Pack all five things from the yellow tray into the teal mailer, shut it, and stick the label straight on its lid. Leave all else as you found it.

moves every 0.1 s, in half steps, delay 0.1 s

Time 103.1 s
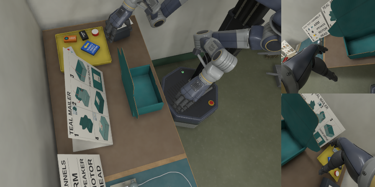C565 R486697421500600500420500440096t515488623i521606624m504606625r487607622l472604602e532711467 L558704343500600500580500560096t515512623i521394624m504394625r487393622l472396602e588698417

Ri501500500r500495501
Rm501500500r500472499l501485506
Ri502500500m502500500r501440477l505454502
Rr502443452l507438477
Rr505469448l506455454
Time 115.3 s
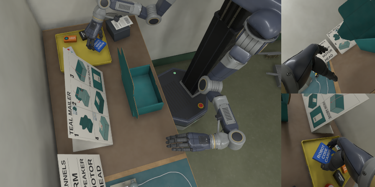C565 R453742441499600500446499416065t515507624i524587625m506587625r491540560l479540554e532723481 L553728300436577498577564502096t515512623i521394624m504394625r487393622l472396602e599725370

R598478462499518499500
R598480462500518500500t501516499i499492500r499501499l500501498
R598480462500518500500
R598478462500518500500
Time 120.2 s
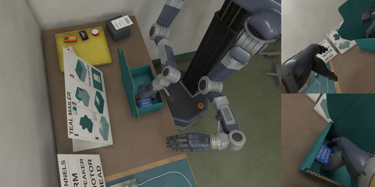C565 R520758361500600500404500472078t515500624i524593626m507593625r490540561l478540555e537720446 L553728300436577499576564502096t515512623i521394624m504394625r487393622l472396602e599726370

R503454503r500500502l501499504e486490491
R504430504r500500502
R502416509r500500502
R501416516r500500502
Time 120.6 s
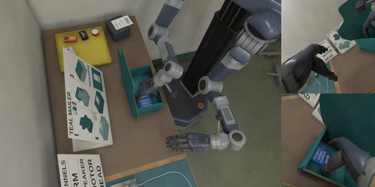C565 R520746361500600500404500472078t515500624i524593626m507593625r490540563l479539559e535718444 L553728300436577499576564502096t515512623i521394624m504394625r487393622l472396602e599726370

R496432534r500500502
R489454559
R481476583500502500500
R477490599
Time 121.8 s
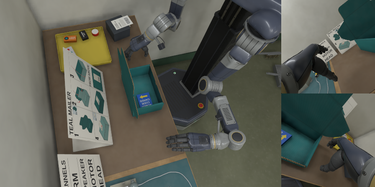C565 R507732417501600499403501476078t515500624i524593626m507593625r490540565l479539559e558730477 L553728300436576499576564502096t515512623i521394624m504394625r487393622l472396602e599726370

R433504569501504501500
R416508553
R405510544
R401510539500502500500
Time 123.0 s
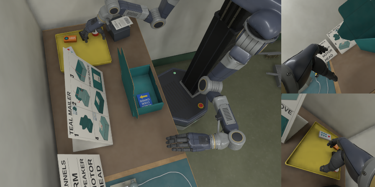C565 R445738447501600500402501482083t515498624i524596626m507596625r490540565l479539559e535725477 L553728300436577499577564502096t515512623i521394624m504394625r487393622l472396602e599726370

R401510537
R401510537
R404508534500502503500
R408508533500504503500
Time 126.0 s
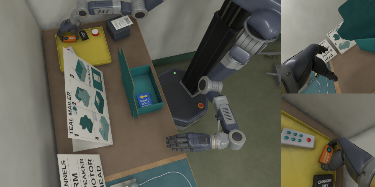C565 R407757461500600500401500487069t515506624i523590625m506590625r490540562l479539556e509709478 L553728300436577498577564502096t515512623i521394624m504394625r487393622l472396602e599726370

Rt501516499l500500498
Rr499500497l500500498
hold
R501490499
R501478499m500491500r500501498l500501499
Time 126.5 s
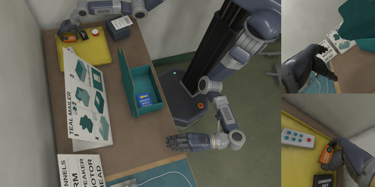C565 R407757461500600500401500487069t515506624i523590625m506590625r490540559l479539553e509709478 L553728300436577498577564502096t515512623i521394624m504394625r487393622l472396602e599726370

R507462499
R514446498
R532444490r500501499l500501499
R558454480500498500500
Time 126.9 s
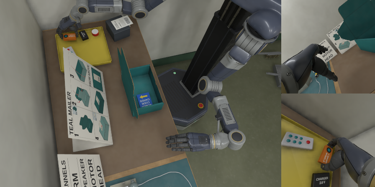C565 R408750460500600500401500487068t515506624i523590625m506590625r490541557l479540552e510709479 L553728300436577498577564502096t515512623i521394624m504394625r487393622l472396602e599726370

R581470473e548538505
R592480467500496500500r500502499l500501499
R598486465
R601486465500496497500
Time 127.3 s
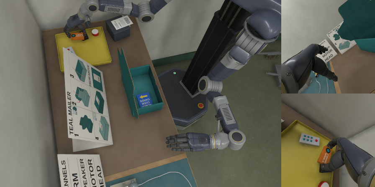C565 R424742455499600500401499485068t515506624i523590625m506590625r490542556l478541551e520717479 L553728300436577498577564502096t515512623i521394624m504394625r487393622l472396602e599726370

R602486464500496497500
R601486462
R601488465499496499500
R601488465
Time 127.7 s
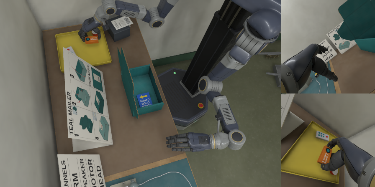C565 R446739447499600500401499483068t515506624i523590625m506590625r490543556l478542550e535725477 L553728300436577499577564502096t515512623i521394624m504394625r487393622l472396602e599726370

R602486464500496497500
R601486465500496497500
R599488463501496499500
R599488463501496499500
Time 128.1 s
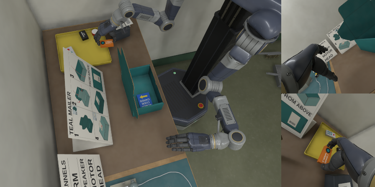C565 R468736439499600499402499481068t515506624i523590625m506590625r490543556l478542550e550729476 L553728300436577499577564502096t515512623i521394624m504394625r487393622l472396602e599726370

R601486462500496497500
R599486463499496499500
R590488456500496500500
R578492443501496499500
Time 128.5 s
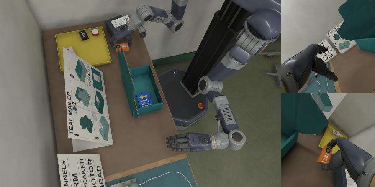C565 R489733431499600500402499478068t515506624i523590625m506590625r490543556l478542550e562730477 L553728300436577499577564502096t515512623i521394624m504394625r487393622l472396602e599726370

R560496426500496497500
R544498411499496499500
R537498404500496500500
R534498401500496500500e407486458
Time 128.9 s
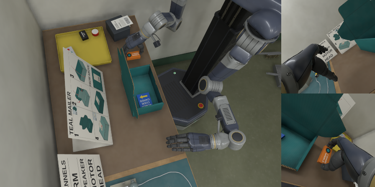C565 R503732415500600500403500475068t515506624i523590625m506590625r490543556l478542550e557730476 L553728300436577499577564502096t515512623i521394624m504394625r487393622l472396602e599726370

R531498404
R528498409499496499500
R525498423
R519498447
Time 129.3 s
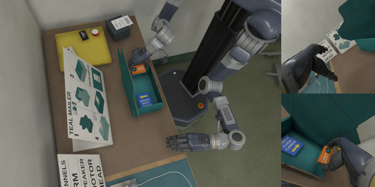C565 R510732394499600500404500473068t515506624i523590625m506590625r490543556l478542550e539726465 L553728300436577499577564502096t515512623i521394624m504394625r487393622l472396602e599726370

R511498471
hold
R501498501
hold
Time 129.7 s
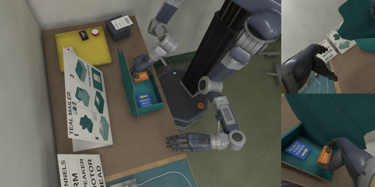C565 R513731385500600500404500473068t515506624i523590625m506590625r490543556l478542550e535723458 L553728300436577499576564502096t515512623i521394624m504394625r487393622l472396602e599726370

hold
hold
Rt500516499i501493500
R498500504
hold
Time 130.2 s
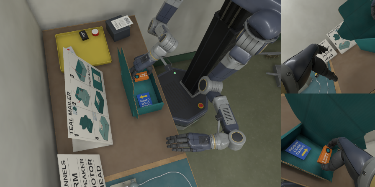C565 R513731385500600500404500472068t515506624i524590625m507590625r490543556l478542550e535723458 L553728300436577499576564502096t515512623i521394624m504394625r487393622l472396602e599726370

hold
hold
R501514501
R501534501
R501552501
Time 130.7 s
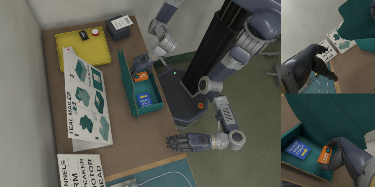C565 R513733386500600500404500472068t515506624i524590625m507590625r490543556l478542550e536724459 L553728300436577499576564502096t515512623i521394624m504394625r487393622l472396602e599726370

R500564503
R501570504
R501568504
R500556503
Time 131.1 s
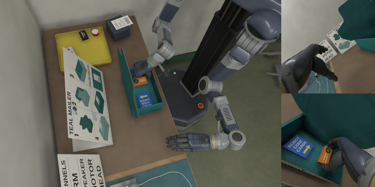C565 R513746386500600500404500472068t515506624i524590625m507590625r490543556l478542550e543727465 L553728300436577499576564502096t515512623i521394624m504394625r487393622l472396602e599726370

R501542501t501512500i500495501m499493500
R501526501t500504500i500498500m500498500
R501514501t500499500i500501500m500501500
Rt500498500i500502500m500502500
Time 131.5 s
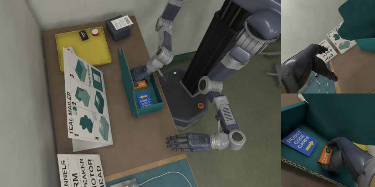C565 R513756386500600500404500472070t515505624i524590625m507590625r490543556l478542550e547728469 L553728300436577499576564502096t515512623i521394624m504394625r487393622l472396602e599726370

R500506503t500497500i500503500m500503500
Rt500496500i500504500m500504500
Rt500495500m500504500r500498504l500498504
Rm500502500l500499503
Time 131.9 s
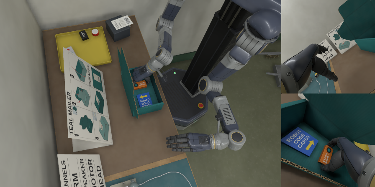C565 R513758386500600500404500472077t515502624i524593625m507593625r490543556l478542550e547728469 L553728300436577499577564502096t515512623i521394624m504394625r487393622l472396602e599726370

R501496501i499501500r500498507l501498505
R501484501i499500500r500500504
R503466503r500500504l500500502
R503442503l500500502
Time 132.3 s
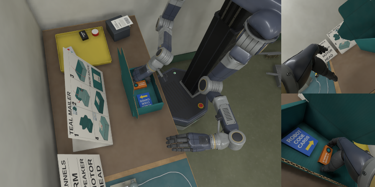C565 R513756386500600500404500472083t514498624i524596625m507595625r490541562l479539556e547728469 L553728300436577499576564502096t515512623i521394624m504394625r487393622l472396602e599726370

R504422504r500500502
R502416511500498500500e462486473
R499422523503498500500t501505500i500495500m500496500r500499502l501500502
R492444548503498500500t501513500i500487500m500488500
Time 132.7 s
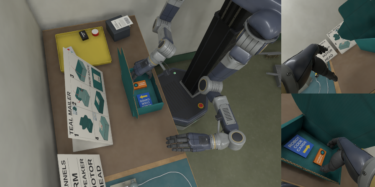C565 R513741387500600500404500472082t514498624i524595625m507595625r490541565l478539558e541726464 L553728300436577499576564502096t515512623i521394624m504394625r487393622l472396602e599726370

R488466573504496502500t500513500i500488500m500488500
R483484594506494503500t500503500i500499500m500499500
R481494604507494502500t500507500i500497500m500497499r500500498l500500499
R477498605507496502500t500501500i500499500m500498500r499500500l500499500
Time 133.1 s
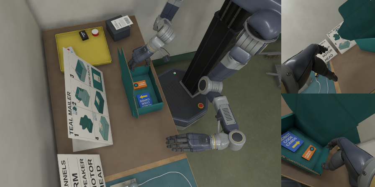C565 R510732401499600503405499469060t515510624i523584625m507585626r490540566l479539559e546728470 L553728300436577499576564502096t515512623i521394624m504394625r487393622l472396602e599726370

R471500602506496503500t500506500i500495500m500495500r500500499l500500499
R459500589506494503500t499500500i500498500r500500501l500500501
R443500577507494502500t500504500i500498500r500501500
R424500562507494502500t500499500i501500500r500500501
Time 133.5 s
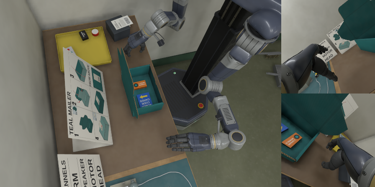C565 R503732423497600506406499465053t515514624i523581625m507582625r490540566l479539559e565730478 L553728300436576499576564502096t515512623i521394624m504394625r487393622l472396602e599726370

R409500551506494503500i500501500
R404502547506494503500
R404500547506496503500
R404500547506496503500
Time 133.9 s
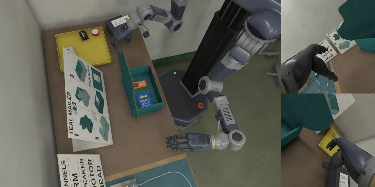C565 R484732435496599511408500461053t515513624i524582625m507581625r490540566l479539560e558730476 L553728300436577499577564502096t515512623i521394624m504394625r487393622l472396602e599726370

R403500545506494503500
R405500544504494504500
R406500545504494504500e437482517
R406502548506496503500
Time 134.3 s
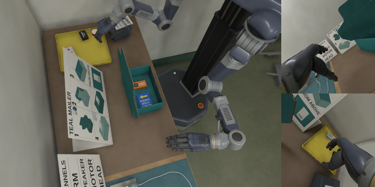C565 R462733445493599515410500457054t515513624i523582625m507581625r490540566l479539560e543728477 L553728300436577499577564502096t515512623i521394624m504394625r487393622l472396602e599726370

R407506550506496503500
R414514554
R422522560501498504500
R431528563
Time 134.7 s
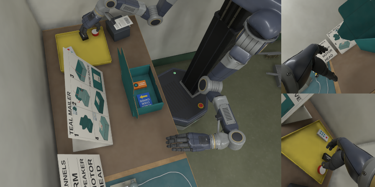C565 R441734456492598518411501454054t515513624i523582625m507581625r490540566l479539560e530723481 L553728300436577499577564502096t515512623i521394624m504394625r487393622l472396602e599726370

R438530562i500499500
R454524547
R472516531
R488508514
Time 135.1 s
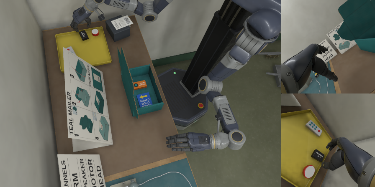C565 R427740469491598518411500454053t515513624i523581625m507581625r490540566l479539560e524719484 L553728300436577498577564502096t515512623i521394624m504394625r487393622l472396602e599726370

hold
hold
hold
hold
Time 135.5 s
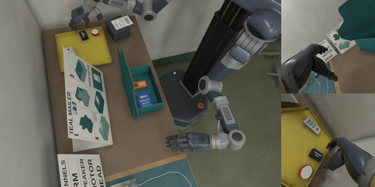C565 R425741471490598518411500454053t515513624i523581625m507581625r490540566l479539560e523719484 L553728300436577499577564502096t515512623i521394624m504394625r487393622l472396602e599726370

R504498499
hold
hold
hold
R501512499
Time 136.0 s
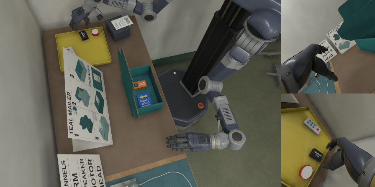C565 R425741470490598518411500454053t515513624i523581625m507581625r490540566l479539560e523719484 L553728300436577499577564502096t515512623i521394624m504394625r487393622l472396602e599726370

R503528500500498500500
R503544500
R503550500500498500500
R503546500
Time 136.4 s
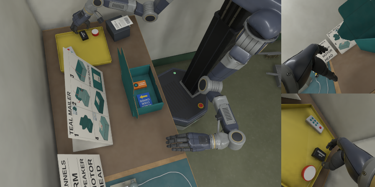C565 R425749470490598518412500453053t515513624i523581625m507581625r490540566l479539560e525720484 L553728300436577498577564502096t515512623i521394624m504394625r487393622l472396602e599726370

R501534501t500504500i500496500m500496500
R503524500t500505500i500495500m500495500
R503516500t500505500i500495500m500495500
R501508501t500504500i500495500m500495500
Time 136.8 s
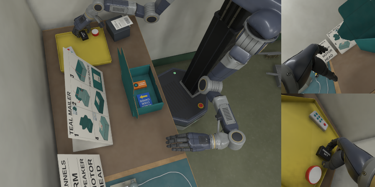C565 R426756470490598518412500452046t515516624i523577625m507577625r490540566l479539560e527721483 L553728300436577498577564502096t515512623i521394624m504394625r487393622l472396602e599726370

Rt500504500i500495500m500495500
Rt500504500i500495500m500495500
Rt500504500i500495500m500495500
Rt500502500i500499500m500499500
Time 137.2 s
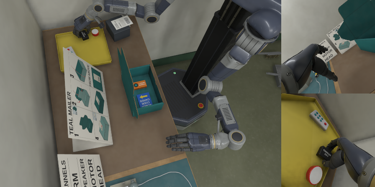C565 R426757470490598518412500452038t515519625i524572626m507572626r490540566l479539560e528721483 L553728300436577498577564502096t515512623i521394624m504394625r487393622l472396602e599726370

Rt501508498i500497499m499497498r500500498l500500499
R501492499t501514497i499495499m499495498r500500497l501500497
R501480499t501515497i499494499m500494498r500500497
R504462499i499492498m500493498r500500497l501500497
R512444495r500500497
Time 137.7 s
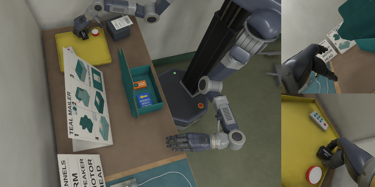C565 R426755470490598518412500452036t515521624i523572626m506572625r490540564l479539557e527721483 L553728300436577498577564502096t515512623i521394624m504394625r487393622l472396602e599726370

R528442486r500500497l500500498
R551454473500502500500t501514497r500500497l500500498
R570470461500504500500
R581478453500504500500r500501497l500501498
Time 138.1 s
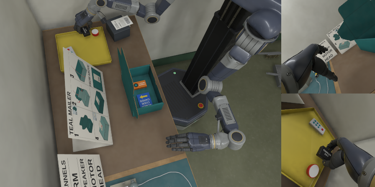C565 R432744467490598518412500453035t515521624i523571625m506571625r490540560l479539554e529722482 L553728300436577498577564502096t515512623i521394624m504394625r487393622l472396602e599726370

R589484449499506499500
R590486447500506497500
R590484447501504499500r499501499l500501499
R590484447500504500500
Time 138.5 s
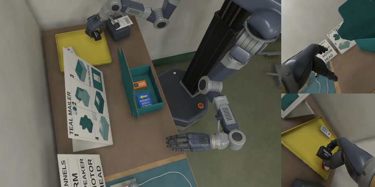C565 R450740456491598519410500456035t515521624i523571625m506571625r491541558l479540553e542727479 L553728300436577499577564502096t515512623i521394624m504394625r487393622l472396602e599726370

R591486449499506499500
R591486449500506497500t500514497r500501499l500501499
R589486449501504499500
R589486449501504499500
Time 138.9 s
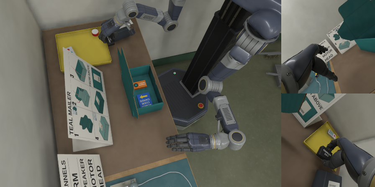C565 R470737444491598519408499460035t515521624i523571625m506571625r490541557l478541552e555729476 L553728300436577499577564502096t515512623i521394624m504394625r487393622l472396602e599726370

R589486449499506499500
R589484449499506499500
R583486443501504499500
R571490435501504499500
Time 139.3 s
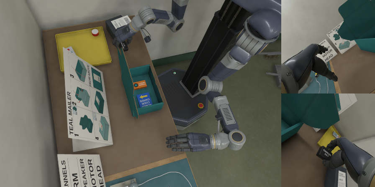C565 R490733433492598519407499464035t514521624i523571625m506571625r490542556l478542551e562730477 L553728300436577499577564502096t515512623i521394624m504394625r487393622l472396602e599726370

R557492423499504499500
R542494413499504499500e409492469
R533496405501506499500
R531498404501506499500
